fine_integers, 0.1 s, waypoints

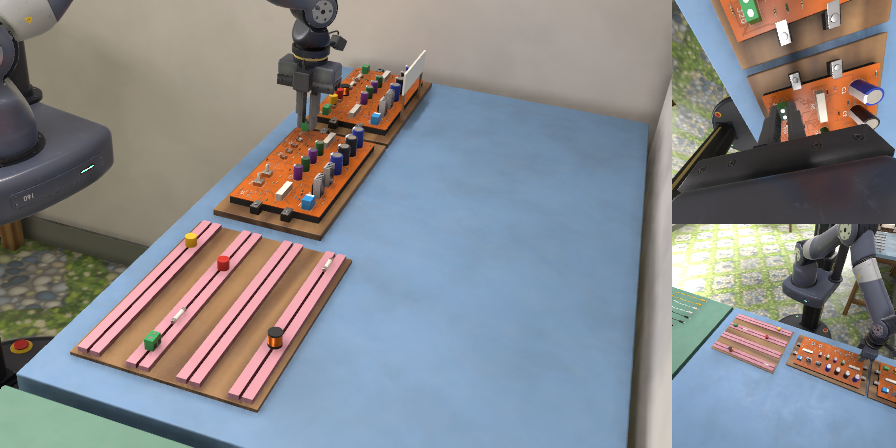R 350 482 47, 0 -1 -100, 98 20 0, 12. Base. Camera 1107 -740 696, -41 75 -52, 85 52 6
35013,48172,4714,19867,24327,-109,1186,0,0,0

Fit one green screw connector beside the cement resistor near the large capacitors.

34977,48137,3863,19864,24329,-113,0,0,93,-1
